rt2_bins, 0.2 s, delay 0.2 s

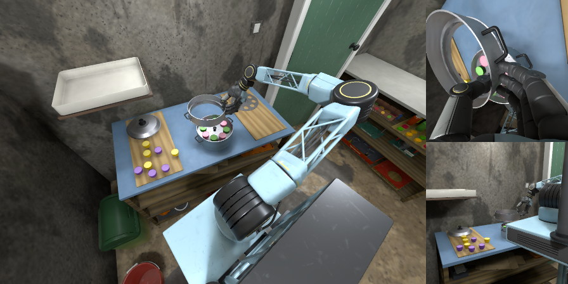R 596 -409 205, 29 38 -88, -53 -70 -48, 2, tips 0 -13 175, 30 9 177, 0 13 178, -30 9 177. Camera -1 157 925, 48 -37 -80, -61 -79 0

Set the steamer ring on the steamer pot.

0 113 127 127 128 128 135 255 128 128 128 128 128 128 128 128 128 128 128 128
